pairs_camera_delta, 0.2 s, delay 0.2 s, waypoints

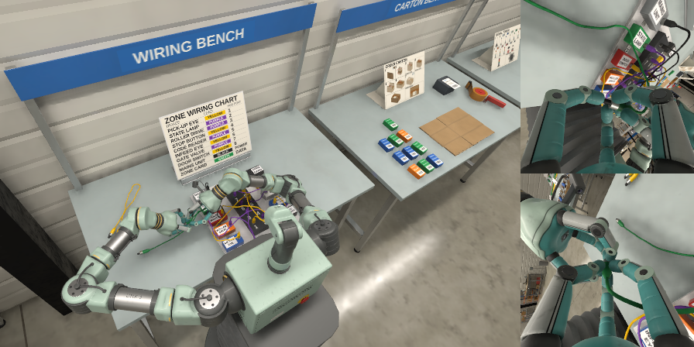R -281 186 1315, -73 68 9, 40 31 86, 8, tips 0 -12 146, 10 6 146, -11 7 146. L -302 211 1324, 47 24 85, -12 -93 33, 13, tips 0 15 132, 11 -7 132, -13 -8 132. Base. Camera 1332, 9 -63 -77

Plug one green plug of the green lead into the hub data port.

R: position x=+0 y=+0 z=+0 grip=-8 thumb thumb_x=+0 thumb_y=+17 thumb_z=-9 index index_x=-21 index_y=-13 index_z=-15 middle middle_x=+20 middle_y=-12 middle_z=-14 | L: position x=+0 y=+0 z=+0 rotation rx=+0.1 ry=+0.2 rz=-0.7 grip=+11 thumb thumb_x=+0 thumb_y=+7 thumb_z=+0 index index_x=+6 index_y=-3 index_z=+0 middle middle_x=-6 middle_y=-4 middle_z=+0 | base forward=+0 left=+1 turn_left=+0.0
